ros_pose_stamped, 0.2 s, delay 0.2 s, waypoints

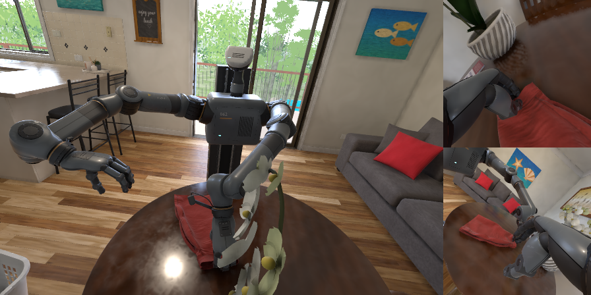R 549 -430 946, 3 35 -94, 7 93 35, 72, tips 16 3 123, 28 91 124, 6 91 124, -17 91 121. L 662 -132 760, -10 -1 -100, -99 -12 10, 0, tips 18 -43 119, 25 -59 123, 6 -62 123, -14 -60 121. Camera 1040 -213 1327, -88 15 -45, 12 99 9
right_pose: {position: {x: 0.5489, y: -0.4303, z: 0.9463}, orientation: {x: 0.037, y: 0.983, z: 0.178, w: 0.009}}
right_gripper: {position: 0.0717}
right_thumb: {thumb_x: 0.0164, thumb_y: 0.0026, thumb_z: 0.1234}
right_index: {index_x: 0.0276, index_y: 0.0905, index_z: 0.1243}
right_middle: {middle_x: 0.0056, middle_y: 0.0910, middle_z: 0.1243}
right_ring: {ring_x: -0.0166, ring_y: 0.0912, ring_z: 0.1211}
left_pose: {position: {x: 0.6618, y: -0.1318, z: 0.7597}, orientation: {x: 0.748, y: -0.662, z: -0.033, w: 0.037}}
left_gripper: {position: 0.0004}
left_thumb: {thumb_x: 0.0180, thumb_y: -0.0434, thumb_z: 0.1194}
left_index: {index_x: 0.0246, index_y: -0.0589, index_z: 0.1234}
left_middle: {middle_x: 0.0056, middle_y: -0.0617, middle_z: 0.1234}
left_ring: {ring_x: -0.0137, ring_y: -0.0599, ring_z: 0.1213}

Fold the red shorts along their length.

right_pose: {position: {x: 0.5496, y: -0.4308, z: 0.9465}, orientation: {x: 0.037, y: 0.983, z: 0.178, w: 0.009}}
right_gripper: {position: 0.0709}
right_thumb: {thumb_x: 0.0165, thumb_y: 0.0023, thumb_z: 0.1234}
right_index: {index_x: 0.0273, index_y: 0.0899, index_z: 0.1242}
right_middle: {middle_x: 0.0056, middle_y: 0.0905, middle_z: 0.1243}
right_ring: {ring_x: -0.0164, ring_y: 0.0908, ring_z: 0.1211}
left_pose: {position: {x: 0.6556, y: -0.1331, z: 0.7577}, orientation: {x: 0.747, y: -0.663, z: -0.032, w: 0.036}}
left_gripper: {position: 0.0000}
left_thumb: {thumb_x: 0.0209, thumb_y: -0.0637, thumb_z: 0.1099}
left_index: {index_x: 0.0235, index_y: -0.0429, index_z: 0.1171}
left_middle: {middle_x: 0.0056, middle_y: -0.0529, middle_z: 0.1205}
left_ring: {ring_x: -0.0135, ring_y: -0.0556, ring_z: 0.1213}
